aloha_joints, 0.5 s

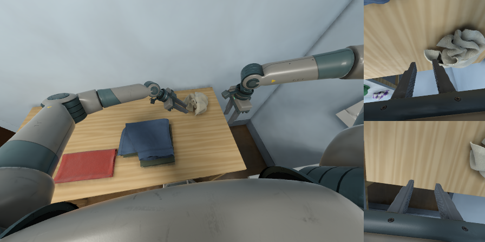R joints 103 60 -123 129 -99 69 -21, 452 -316 982, 0 1 -100, 100 1 0, 50. L joints 69 21 -93 87 95 -40 -37, 603 -108 906, -2 -68 -73, 100 -2 0, 38. Torso joints 813. Base. Head -9 57. Camera 125 -12 1524, 53 -8 -84, -15 -99 0
[1.200, 0.366, -1.632, 1.512, 1.657, -0.696, -0.639, 0.29, 1.803, 1.049, -2.143, 2.259, -1.720, 1.209, -0.372, 0.39, 0.813, 0.000, 0.000, 0.000, -0.151, 1.001]

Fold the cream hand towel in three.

[1.044, 0.295, -1.517, 1.348, 1.780, -0.642, -0.911, 0.27, 1.803, 1.049, -2.143, 2.259, -1.719, 1.209, -0.372, 0.39, 0.813, 0.000, 0.000, 0.000, -0.151, 1.000]
